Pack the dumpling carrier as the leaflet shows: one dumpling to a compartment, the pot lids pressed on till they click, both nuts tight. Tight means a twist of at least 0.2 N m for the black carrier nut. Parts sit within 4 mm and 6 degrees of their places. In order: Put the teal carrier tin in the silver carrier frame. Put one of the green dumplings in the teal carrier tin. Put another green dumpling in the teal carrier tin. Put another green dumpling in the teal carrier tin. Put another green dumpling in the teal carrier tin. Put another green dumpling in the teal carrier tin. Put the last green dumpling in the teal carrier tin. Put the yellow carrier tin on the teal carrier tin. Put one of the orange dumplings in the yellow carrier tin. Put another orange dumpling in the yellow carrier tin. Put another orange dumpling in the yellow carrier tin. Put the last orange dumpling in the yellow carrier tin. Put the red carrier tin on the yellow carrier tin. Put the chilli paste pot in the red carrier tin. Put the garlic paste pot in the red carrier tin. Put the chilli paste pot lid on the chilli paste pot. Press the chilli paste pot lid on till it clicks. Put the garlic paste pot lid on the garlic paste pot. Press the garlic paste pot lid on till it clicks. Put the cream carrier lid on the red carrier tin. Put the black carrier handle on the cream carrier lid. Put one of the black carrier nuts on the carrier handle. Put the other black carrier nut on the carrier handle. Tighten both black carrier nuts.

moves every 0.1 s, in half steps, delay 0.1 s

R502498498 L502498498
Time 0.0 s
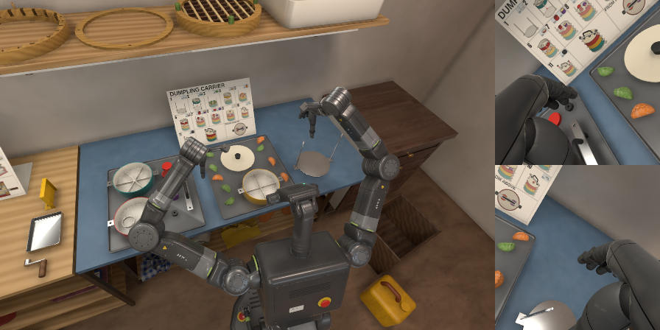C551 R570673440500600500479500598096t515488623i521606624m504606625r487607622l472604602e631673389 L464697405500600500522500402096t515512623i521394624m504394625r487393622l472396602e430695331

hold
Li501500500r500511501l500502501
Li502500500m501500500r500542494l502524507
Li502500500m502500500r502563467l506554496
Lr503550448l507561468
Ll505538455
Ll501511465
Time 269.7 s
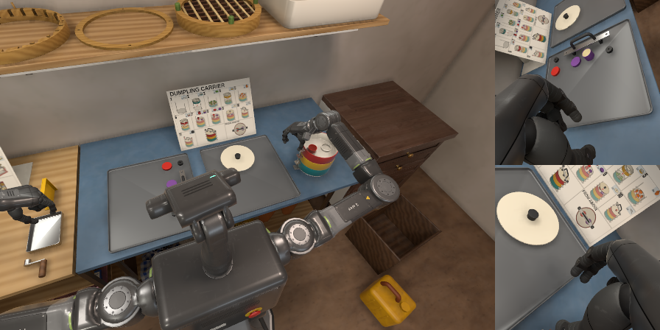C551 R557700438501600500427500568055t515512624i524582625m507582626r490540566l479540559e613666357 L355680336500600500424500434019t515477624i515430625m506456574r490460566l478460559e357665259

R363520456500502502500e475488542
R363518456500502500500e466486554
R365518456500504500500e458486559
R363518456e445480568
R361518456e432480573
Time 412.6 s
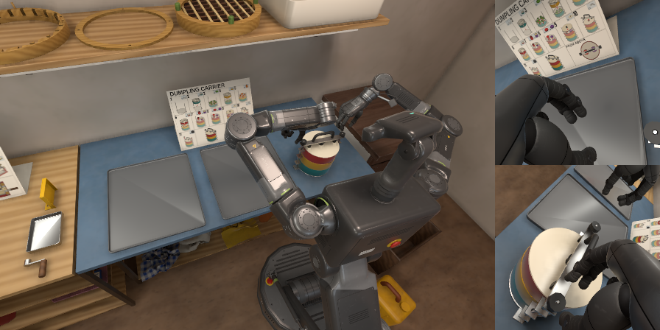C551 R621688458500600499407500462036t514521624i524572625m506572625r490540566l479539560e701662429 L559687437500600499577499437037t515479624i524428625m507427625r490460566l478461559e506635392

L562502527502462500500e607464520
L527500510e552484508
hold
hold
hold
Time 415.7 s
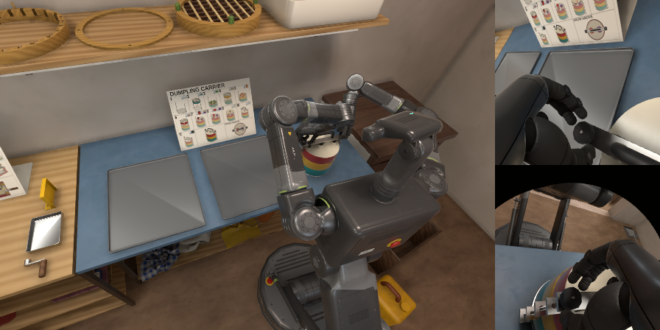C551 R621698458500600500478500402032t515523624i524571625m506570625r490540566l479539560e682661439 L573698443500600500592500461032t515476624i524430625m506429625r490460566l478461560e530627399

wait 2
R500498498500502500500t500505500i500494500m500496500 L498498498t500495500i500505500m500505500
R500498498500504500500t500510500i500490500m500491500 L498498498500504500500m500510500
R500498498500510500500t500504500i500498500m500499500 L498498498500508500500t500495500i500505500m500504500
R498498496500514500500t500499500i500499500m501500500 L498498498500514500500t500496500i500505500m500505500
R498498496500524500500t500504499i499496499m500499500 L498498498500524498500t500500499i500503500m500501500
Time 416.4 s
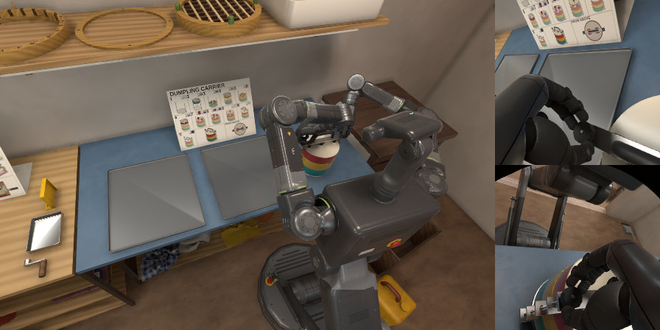C551 R621698458500600500474500403022t515528625i524565626m506566625r490540566l479539560e683662439 L573698443500600500591500458022t515472625i524435626m506436625r490460566l478461560e529627399

R498496498500538500500t501510498i499493499m500494499r500501498l500500498 L498498498500540498500t500494498i499503499m500503499r500500499l501500499
R500496498500570500500t502516496i499491498m500492498r500500497l500500497 L498498498500570500500t501488497i499505498m500504498r500500497l501500497e445492478
R500498498500600500500t503516495i499491497r500500497 L498498496500598500500t501484496i499507498m500506498
R500498496500618500500t503514496r500500497l501500497e594496445 L498498496502618500500i499507498r500500497l501500497e401508459
R498496496500622500500t504515496i498491497m499494498r500500497 L498498496500622498500t501485496i499508498m500506498r500500497l501500497
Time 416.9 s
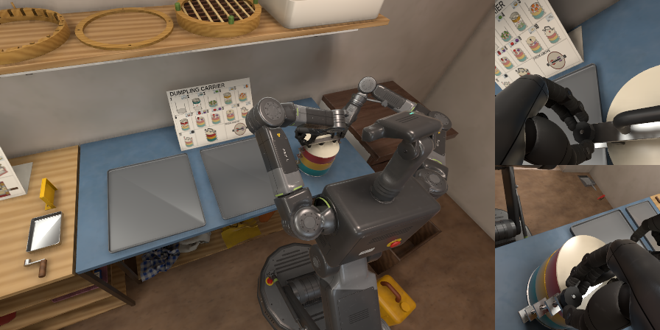C551 R621698458500600500427500431018t513530624i524563625m507563625r490540563l479539557e693662434 L573698443500600499555500417019t516470624i524436625m506438625r490460563l479461557e519626395

R498496496500618500500r500500497l501501498 L498498496500618498500e397534454
R500496498500618502500t505516496r500500497l500500498 L498498498500616498500t500486496m500507497r500500497l500500498
R500496498502606502500l500500498 L500498496502606498500r500499497l500500498e435532463
R498496496502596502500i499490497r500501497l500500498 L500498496500596498500
R498496496502588500500 L500498496500588498500r500499498l500499498
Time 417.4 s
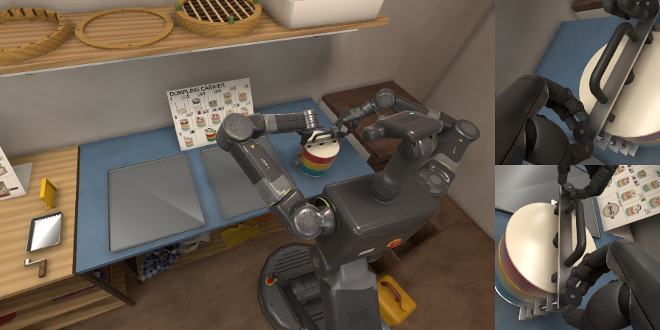C551 R621698458500600500402500520018t514530624i524563625m506562625r490540559l479539553e712660420 L573698443499600500464500407018t515470624i524435626m506437625r490460559l479461553e497634385

R498496496500586500500 L500498498500586498500
R498498496500584500500t504516495r499501499l500501499 L500496496500584498500e479578513
R498498496500586500500 L498498496500586500500r500499499l500499499
R498498496500590498500 L498498496500592500500t501488497i499507498m500507498
R496496498500598498500r500502499l500501499 L498498496500598500500t502486496i498508497m500507497l500499499
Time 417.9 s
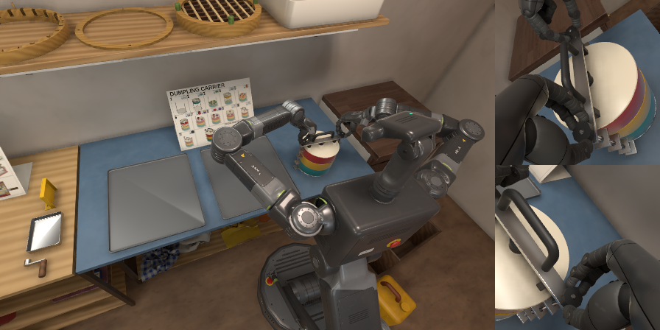C551 R621698458499600500440500580018t514530624i525563625m506562625r490542557l479540552e713658418 L573698443499600500411500454018t515470624i524436626m506437625r490459557l478459551e490648385

R496498498500606498500 L498498496500608500500r499499499
R496498498500616498500e407466567 L498498496500616500500t502487496e570538561
R496498496500622498500e395458565 L498498496500622500500t501491497i500506498m500505498r499499499
R496496496500620498500e390436550 L498496496500620500500t502489497m500505498
R498496496500586496500e418440528 L498496496500586500500
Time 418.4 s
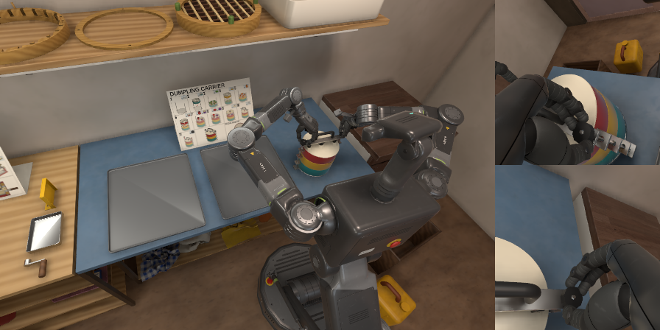C551 R621698458499600500528501596018t513530624i525563625m506562625r490543556l478541551e696652431 L573698443500600500411500545019t515471624i524436625m506438625r490458556l478459551e503660397

R498496498500542496500 L498496496500542500500
Rt506516495l500501500 Lt501486496i498507498m500505498
Lt501485496m500506498
hold
Rt503510498i498494499m500497499 L496496496500498502500t500491498i500504499m500504499
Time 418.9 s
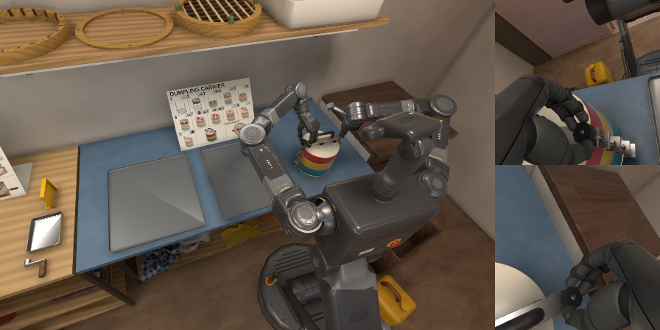C551 R621698458500600500554500584018t514530624i525563625m506562625r490543556l478542551e686644434 L574698443501600500427501568019t515471624i523436625m506438625r489457556l478458551e512660403

R498496498500498498500t500502500i500499500m500499500e498490498 L496498496500496502500t500498500i500501500m500501500
R498494498500492500500t500499500i500501500m500501500e507484492 L496496496500490502500t500501500i500499500m500499500
R498490498500480500500t500499500m500502500e517478485 L496490496502478500500t500501500i500498500m500498500
R500486498500458500500t500499500i500502500m500502500 L494486496502456500500t501502500i500498500m500497500
R500488498500424498500t500498500i500503500m500503500 L494488496502424500500t501502500i500497500e433492461
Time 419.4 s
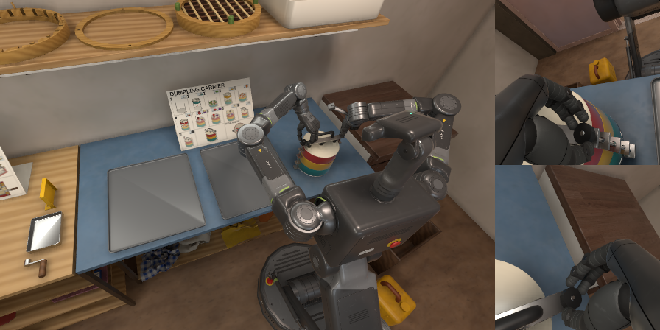C551 R621697458499600500546500589022t513527625i525565626m506564625r490543556l478542551e687641433 L573697443500600500421500561023t515473625i524435625m506436626r489457556l478458551e511660402

R500492496500396500500t501496500i500505500m500505500r500498502l500499501 L496494498500396500500t501503500m500497500e418484446
R500496496500384500500r500499504l501497503 L498498498500384500500
R502498498500384500500t501498500i499502500r500498507l501498506 L500498498500384498500m500498499
R502500498500392500500m501501500l501499504 L500498498502392498500e450438444
R500498500500400502500r500500504 L500498498502400498500m500498500r500501501l500501501
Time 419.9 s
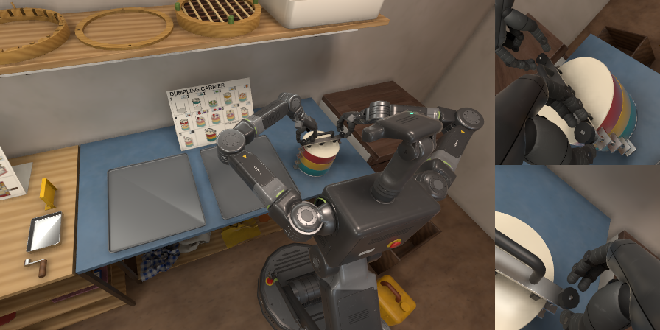C551 R621696458501600500462501592031t514524625i524570626m506569625r490541561l478540555e707648422 L573696443499600499402499479029t516476625i524432625m506432625r489457556l478458551e494655390

R498496498500408502500r500500502l500500502 L498496498502406498500i500499500r501503503
R500498500500412502500r500500502 L498498498500412498500t499500499r500502506l500501504e506424474
R500498498500414502500 L498496498500414498500t499500500i500499500m501499500
R500498500500412502500r500500502l500500502 L500498498500414500500i500499500r500500503l501501506e528448502
R498498498500412502500r500499501e482504521 L500498496500410500500r500500502l501501504e531482520
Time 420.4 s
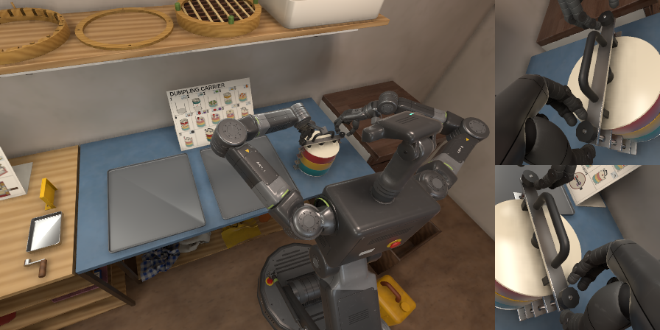C551 R621696458500600500408501540031t514524625i524570626m507570625r490541565l478540558e714655417 L573696443500600500444500417031t515476624i524431625m506430625r490460562l478460555e492637382

R498498498502406500500 L500498498500404500500r500500502l501501504
R498500498502394500500 L498498498500394500500r500500502
R498498498500384500500e434504557 L500498500500384500500r500500502
R498498498500382500500 L500498498500380502500r500500502
R498496498500380500500 L498498498500380502500e607476546
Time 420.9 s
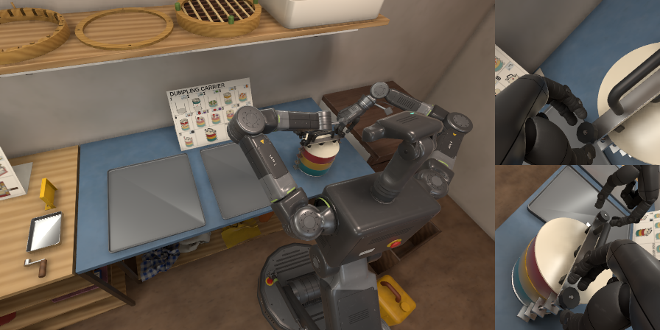C551 R621696458500600500410500456031t514524625i524570626m507570625r490540566l478540559e705656426 L573696443501600500527500404031t515476625i524430625m507430625r490460565l479461559e505630389

R496498496500380500500 L498498496500380502500e610480538
R496500496500392500500 L498500496500392502500e598486529
R496508496500420498500 L500506494498420500500
R498510496502452498500 L502510494498452500500
R498506496502480498500 L500508496498478500500
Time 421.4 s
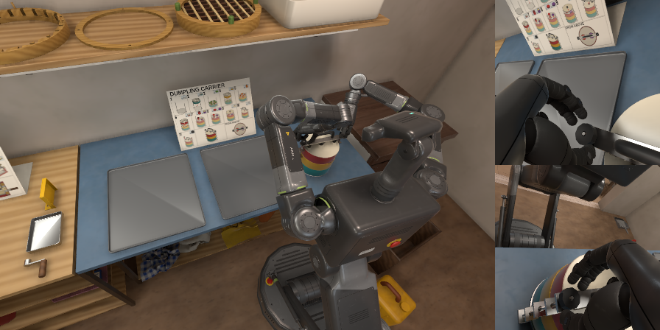C551 R621697458499600499473499404031t514524625i524570626m507570625r490540566l478540559e685657437 L573697443500600500590500456031t515476625i524430625m507430625r490460566l479461559e528626398

hold
R498498498500500498500
hold
hold
R500498498500502500500t501503500i500496500m500498500 L498498498500502500500t500497500i500501500m500502500
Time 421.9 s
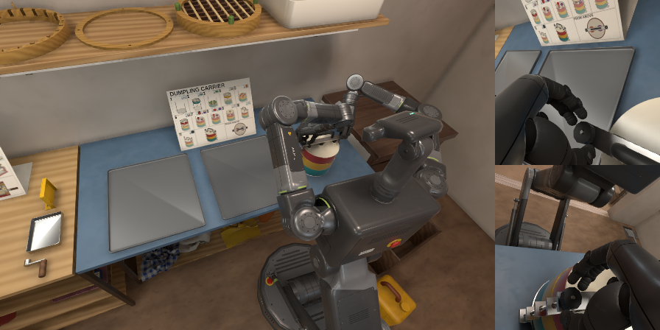C551 R621698458500600500478500402031t514524625i524570626m507570625r490540566l478540559e683657438 L573698443500600500592500462031t515476625i524430625m507430625r490460566l479461559e530627399

R500498498500504500500t501506500i500494500m500495500 L498498498500506500500t500494500i500504500m500505500
R500498498500508500500i500493500 L498498496500510500500
R498496496500514500500t500505500i500494500m500495500 L498498496502514500500t500499500i500504500m500505500
R498496496500526500500t500500499i500498500m500495500e521496491 L498496498502524500500i500504500m500505500
R498498498500540500500t500505499i500497499m500498500 L498498498500538500500i500504500e475492488
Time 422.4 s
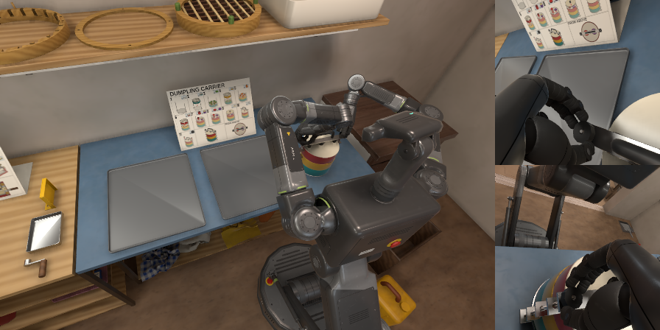C551 R621698458500600499471499404021t515528625i524563626m507565626r490540566l478540559e684658438 L573698443500600500589500455023t515473625i524435625m507436625r490460566l479461559e529627399

R498498498502570500500t501512497i499495498m499497498r500501498l501500498 L498498498500570500500t500498499i499500500m499500500
R498496498502594500500t502516496i499493498m499495497r500500497 L500498498500594500500t500493498i499502499m500502499l500500499
R500496498500586500500t502512497i499494498m500496498r500500497l501501497e569498461 L500498496500586500500t501488497i499504498m500504498r500500497l501500498e428504473
R498496498500562500500t502512497i499493498m500495498r500500497 L498496496500562498500t501485496i499507498m500506497l501500497
R498496498500544500500r500500497l500500498 L498496498500546498500t501487497i499508498m500507497r500500497
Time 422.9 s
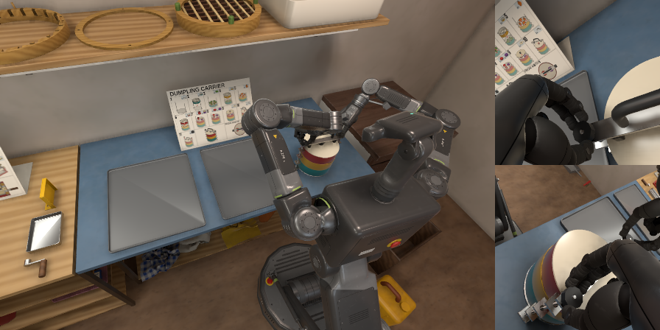C551 R621698458500600500422500437019t514529624i524562626m506564625r490540563l479540556e697658431 L573698443499600499548500413019t516470624i523435625m506438625r490460564l479461558e516627394

R498496498500540502500r500500497l500500498 L500496498502540498500t500488497r500500497l501500497
R498496498500540502500 L500496498502540500500t500491498i500506498m500505498
R498496498500544500500i498493498r500501497l500501498 L500496496500544500500r500500497l500500498e463512483
R498496498500568500500 L500496496498568500500r500499497l500500498
R500496498502594500500e552486454 L498498496500594498500t501488497i499507499m499506498l500499498e433528463
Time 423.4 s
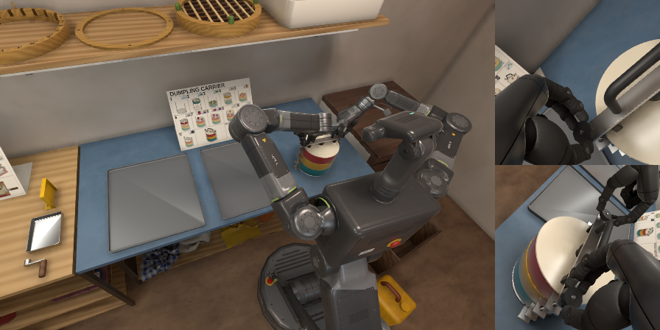C551 R621698458500600499405500470019t515529624i524562626m506563625r490541559l478541553e705657426 L573698443499600500513500401019t515470624i524435625m506438625r490460560l479461554e506629390

R500496496502602500500t502512497r500501498l500501498 L498498496500600498500t501487496i499508498m499507497r500499498l500499498e437528463
R498496496500594500500t502513497i498492498 L498496496502594498500t501486496r500499498
R498496498500588502500t503514496i498491497m500494498 L500498498500588500500t501487496m500508497l500499499
R498496498500586500500t503516495r499501499 L500496498500588498500i498509497r500499499l500499499
R498496498500584500500t503514496 L500496496500584498500t501489497i498508498m500507497l500499499e479578513
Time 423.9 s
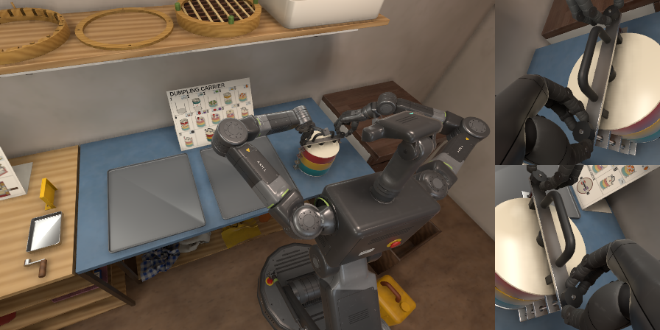C551 R621698458500600500412500547018t515529624i524562626m506563625r490542556l478542551e714654417 L573698443499600500438499421018t515470624i524436625m505438625r490459557l478459552e493637383

R498496498500586500500t503516495i498491497 L498496496500586498500t501490497i499507498m500506497r499499499l500499499
R498496496500592500500i498490497r500501500e466486530 L498498496500592500500t500491498i499506499m501505498r499499499
R498496496500600500500t503517495 L498498496502600500500i499506498
R498498498500608500500t503516495m500493497 L498496496502608500500t500490497i499507498r500499500
R498498498500616498500e407456561 L498496496500616500500t501488496m500507497e570536559
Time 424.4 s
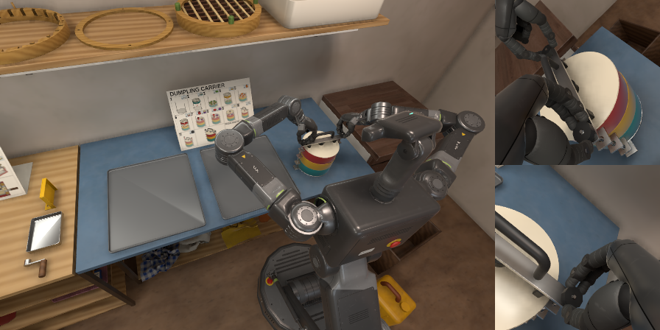C551 R621698458499600500469500595018t515530624i524562626m506564625r490543556l478542551e709651421 L573698444500600500401500487019t514471624i524436625m506438625r490458556l478458551e492654389

R498496498498620498500e391450560 L498498496500620500500
R498496496498620498500e386452552 L498496496500620500500t502487497i499508498
R498496496500588498500 L498496494500586500500
L498496494500542502500
R498496496500512498500e484488503 Lt501490497i499505498m500505498
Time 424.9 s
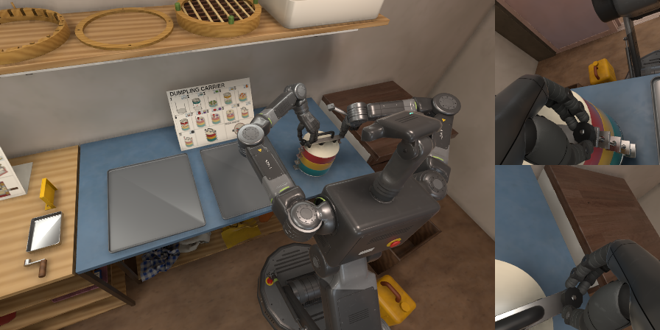C551 R621698458499600501552500585018t515529624i524562626m506563625r490543556l478542551e687641433 L574698444501600500425501566019t515471624i524436625m506438625r490457556l478458551e511660402

L496496496t502489497
Rt503513497i498493498m500496499 Lt502487496i499506498m499506497
Rt503512497 Lt502485496i498507498m499507497
Rt502507498i499495498m500498499 Lt501491498i499504499m500504498
R498498496500496500500t500501500i500499500m500499500 L496496496500496500500t500499500i500501500m501501500
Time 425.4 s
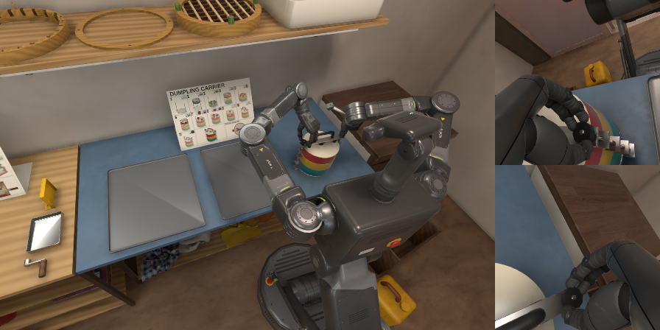C551 R621698458500600500554500584019t515529624i524562626m506564625r490543556l478542551e685640433 L573698443500600500427500568019t514471624i524436625m506438625r490457556l478458551e512660403

R500494496500490500500t500499500i501500500m500500499e507490492 L496494496500490500500t500501500i501499500m501499500
R500488498500480500500t500499500i500501500m500501500e517482485 L496490496502478500500t500502500i500499500m500498500
R500486498500458500500t500498500i500502500m500502500e536488477 L494486496502456500500t501502500i500498500m500498500
R500490496498424500500t500498500i499503500m500503500e571516467 L494488496502424500500t501502500i500497500m500498500
R500494496498398500500t500496500i500507500m500505500r500499502l500499502e599544457 L496496498500398500500t500503500i500497500m500497500
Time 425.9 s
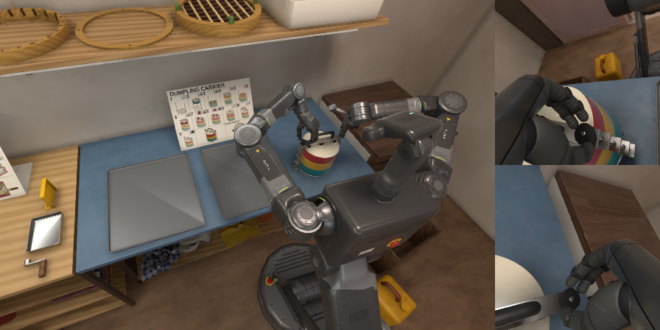C551 R621697458500600500536500593023t515527625i524565626m506566625r490543556l478542551e688637431 L573696443500600500415500552024t514473624i524434625m506435625r490457556l478458551e508659401

R502496498500384500500t500497500m500503500r500497504l500499503 L498498498500382500500t500503500
R500498500502384502500i500503499m500502500r500498506l501498505 L500498498500382498500e430462439
R500498498502392502500r500500504l500499503 L500498498502392498500e450436444
R500498498502400502500r500500503l500500503 L500498498502398498500m500498500r500501502l500501501
R500496498500408502500r500500502l500500502e532524472 L498498498502408498500i500499500r500500504l501502505e491418463
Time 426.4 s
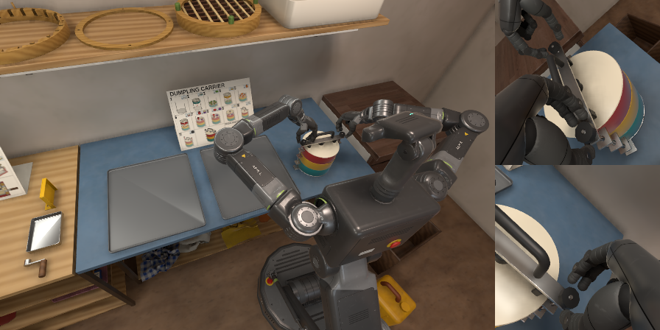C551 R621697458501600500447501585031t515524625i524570625m506570625r490541562l478540556e710648420 L573697443499600500407499463030t514477624i524432625m506432625r490457556l478458551e492651387

R500498500500412502500r500500502 L498496496500412498500r500501503l500501504
R498496500500414502500r500500502 L498498496500414498500r500502506l500501503
R498498498500414502500r500500502l501500501e493508510 L500498496500412500500l501502503e528454504
R498498498500410502500 L500498498500410500500r500500503l501502503e531482520
R498498500500404500500 L500498500500404500500r500500502
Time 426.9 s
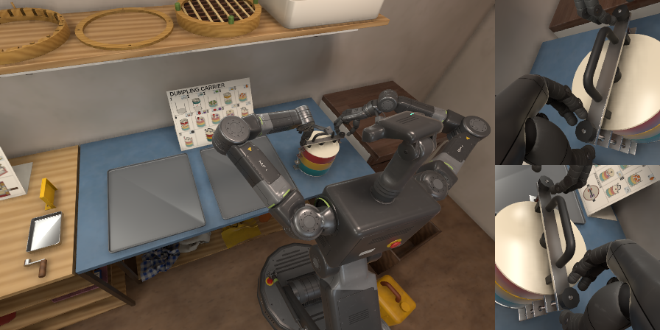C551 R621696458500600500404500526031t515523625i524570625m506570625r490541565l479540558e713653417 L573696443499600499457499410031t514477624i524431625m506430625r490460564l479461557e494634382

R498498500502394500500l500499501 L498500500500394500500r500500502l500500502
R498498498502386500500e438504556 L500496500502386500500
R498498496500382500500 L500496498502382500500l500499501
R498498496500380500500e409498562 L500498496500378500500e611474546
R496498498500380500500 L498498496498378502500
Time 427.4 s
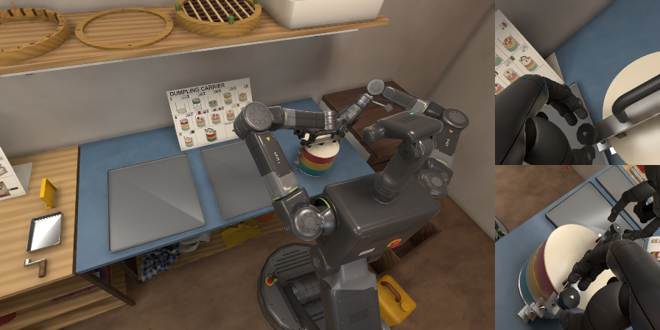C551 R621696458500600500421500439031t515523625i524570625m506570625r490541566l478539559e701654428 L573696443501600501546500411032t514477624i524431625m506430625r490460566l478461559e510628391

R496500498500392500500e412496546 L498500496498392502500e600486531
R496508496500420498500 L500508494498420502500
R498510496502452498500 L500510494500452500500
R498506496502480498500 L500506494500480500500
hold
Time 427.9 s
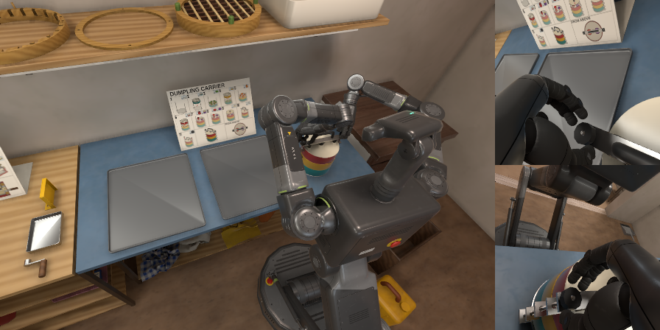C551 R621698458499600500477499403031t515523625i524570625m506570625r490541566l478539559e684655438 L573698443500600501592500461032t514477624i524431625m506430625r490460566l478461559e529626398

hold
L500500498498500500500
hold
hold
R500498498500502500500t500503500i500499500m500498500 L498498498500502500500t501497500i500502500m500503500
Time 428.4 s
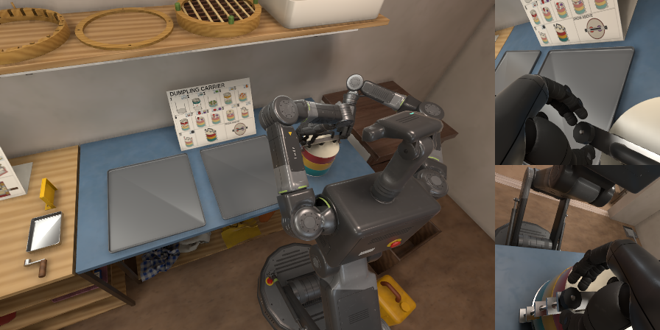C551 R621698458500600500478500402031t515523625i524570625m506570625r490541566l478539559e683655438 L573698443500600500592500461032t514477624i524431625m506430625r490460566l478461559e530627399

R500498498500504500500t500506500i500493500m500495500 L498498496500504500500t501494500i500505500m500505500
R498498498500508500500t500506500i500491500 L498496496500508500500m500505500
R498498498500514500500t500506500i500496500m500495500 L498496498500514500500t500495500i500505500m500506500
R498498496500524500500t500500499i500496500m500495500 L498498498502526500500t500499500m500502500
R498498496500540500500t501504499i499498500m500499500 L498498498502540500500t500494498i499502499m500502499e473492488
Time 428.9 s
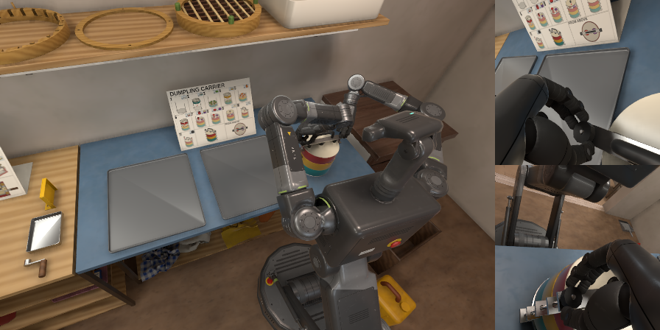C551 R621698458500600500471500404021t515528625i524564625m506564625r490541566l478539559e684655438 L573698443500600499589500455022t515473625i524436626m506437626r490460566l478461559e529626399

R498498498500570500500t502511497i499495499m500497498r500500499l501500499 L498498498500570498500t501487496i499504498m500504497r500500497l501499498
R500498498500600500500t502518495i499494498m500495497r500500497l501500497e579496458 L498498498500598498500t501484495i499507498m500506497e420498468
R500498498500616500500i499493497m500494497 L498496498500616500500i499507498r500500497l501499497
R498496498500620500500t503516495i498492497m500493497r500500497l501500497 L498496498500620500500i499507498r500500497e393520454
R498496498500620500500r500500497l501500498 L498496498500620500500i499508498l500500498
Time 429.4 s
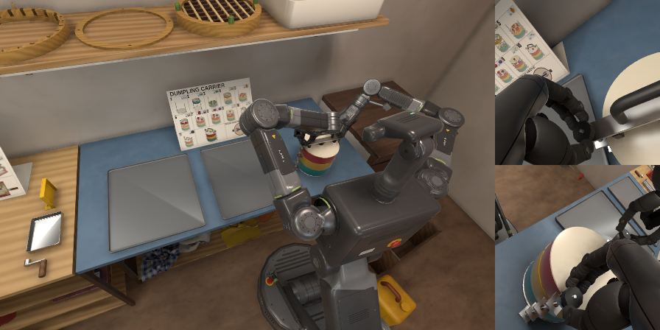C551 R621699458501600500415500447019t514529624i524562625m507564625r490541563l479539557e698655430 L573698443499600499537500407019t516470624i524436625m506437625r490459562l479460556e514626393

R498496498502616500500l500500498e567486441 L498496498500616498500r500500497l500500498e409538455
R498496498502606502500i499492498r500500497l500500498 L500496496502606498500l500500498e431530461
R498496498502594502500e531474462 L500496496502594498500r500499497l500499498
R498496498500588502500m499493498r500501497l500501498 L500496496500588498500
R498496498500586500500 L500496498498586498500r500499498l500499498
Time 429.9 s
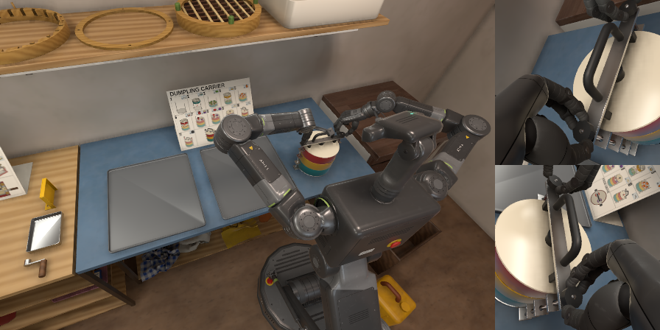C551 R621699458500600500406500533019t515529624i524562625m507564625r490540559l479539554e713652417 L573698443499600500450500413019t515470624i524436625m507437625r490459558l478459553e495634383

R498496498500586500500 L500496498500584498500e479582514
R498496498500586500500r499501499l500501499 L500496496500586500500
R498496498500592500500e466458522 L498496496500592500500r500499499
R498496498500598500500 L500496496500598500500
R498496498500608498500t503516496r500501499l500501499 L500496496500608500500
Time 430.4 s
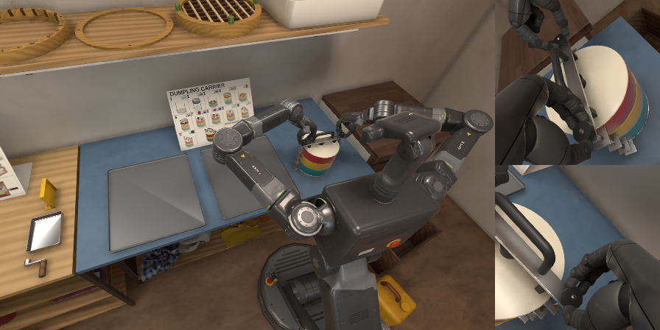C551 R621698458500600500453500588018t515529624i524562625m506563625r490542557l478541552e711647417 L573698444499600500405499469019t515470624i524436625m507437625r490458557l478459552e491651386

R498498498500616498500e404444555 L498498496500616500500
R498496498500620498500 L498496496500622500500
R498496498500622498500 L498496494500620500500e598510561
R498496496500586498500 L498496494500584500500
R498496496500542498500 L498496494500542500500
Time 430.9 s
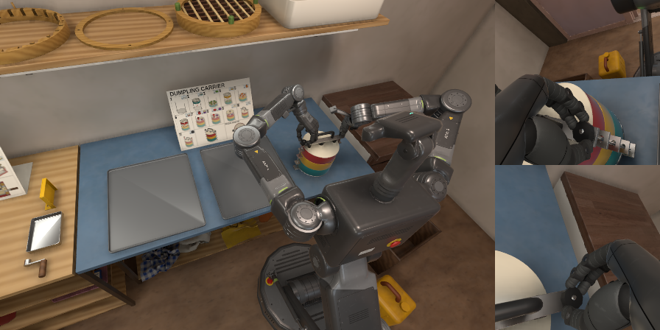C551 R621698458499600500546500589018t514529624i524562625m506563625r490543556l478542551e689634429 L573698444501600500420501561019t515470624i524436625m507437625r490458556l478459551e508660400

hold
hold
hold
L498498496500500500500
hold
hold
